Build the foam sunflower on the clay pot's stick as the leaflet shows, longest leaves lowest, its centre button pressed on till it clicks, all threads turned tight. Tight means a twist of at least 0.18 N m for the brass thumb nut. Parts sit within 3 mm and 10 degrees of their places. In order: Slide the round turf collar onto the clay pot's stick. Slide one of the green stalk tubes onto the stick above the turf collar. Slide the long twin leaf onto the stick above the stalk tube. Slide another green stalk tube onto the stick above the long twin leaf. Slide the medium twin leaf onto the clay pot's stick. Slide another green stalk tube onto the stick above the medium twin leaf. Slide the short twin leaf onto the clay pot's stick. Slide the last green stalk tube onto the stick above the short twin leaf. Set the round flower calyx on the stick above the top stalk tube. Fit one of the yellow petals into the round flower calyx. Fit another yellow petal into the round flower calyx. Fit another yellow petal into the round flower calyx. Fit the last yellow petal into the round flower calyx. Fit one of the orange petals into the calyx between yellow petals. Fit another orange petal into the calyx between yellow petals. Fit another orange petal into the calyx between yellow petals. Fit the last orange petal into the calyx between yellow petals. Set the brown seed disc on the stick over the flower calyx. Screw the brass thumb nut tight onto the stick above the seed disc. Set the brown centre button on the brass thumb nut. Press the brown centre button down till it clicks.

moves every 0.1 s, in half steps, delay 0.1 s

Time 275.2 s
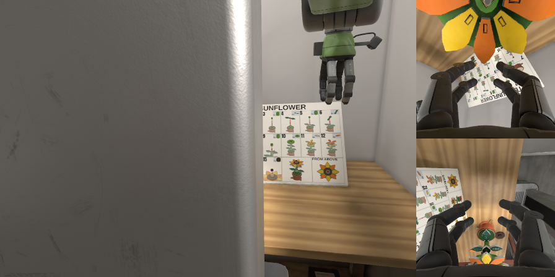C515 R576519410499600500477500403049t518467647i518532647m482532646r482468647e543475342 L517522443531593521445499584037t518526647i518473646m482476646r482524646e455485369

L385500528492500508500
L380510531492500510500r500501500
L380516533492500515500
L385520534488500518500
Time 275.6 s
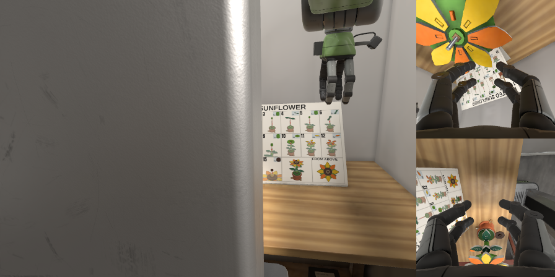C515 R575519410499600500477500403049t518467647i518532647m482532646r482468647e543475342 L497521449526595517445500584036t518526647i518474646m482474646r482526647e449483371

L387522535487500520500
L387526533486500523500
L393526532486500525500
L400522530487500522500
